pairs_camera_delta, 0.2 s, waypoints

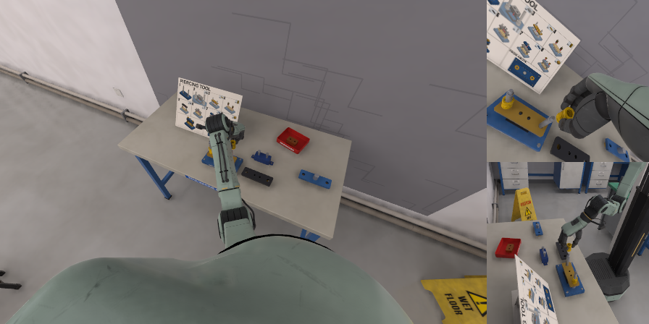R -53 -91 945, 1 59 81, 43 -73 53, 18, tips 19 38 148, 31 74 149, 8 76 150, -13 52 68. Base. Camera 1713, 0 -59 -81

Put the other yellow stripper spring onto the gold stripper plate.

position x=-9 y=-2 z=+6 rotation rx=+0.5 ry=-0.7 rz=-0.2 grip=-15 thumb thumb_x=+2 thumb_y=+18 thumb_z=-6 index index_x=-1 index_y=-9 index_z=-3 middle middle_x=+0 middle_y=-11 middle_z=-4 ring ring_x=+0 ring_y=+0 ring_z=+0 | base forward=+0 left=+0 turn_left=+0.0
